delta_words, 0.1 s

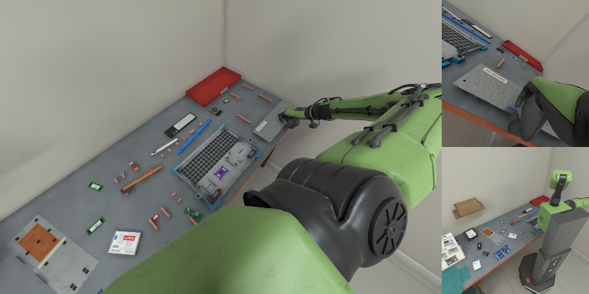R 331 614 506, -6 100 6, -68 -9 73, 5, tips 17 32 106, 18 62 108, 6 44 74, -10 40 66. Base. Camera 643, 0 86 52, 100 0 0

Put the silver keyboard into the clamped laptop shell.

R down 12 open 1t500499500i499501500m499500500r500499499 B500500500
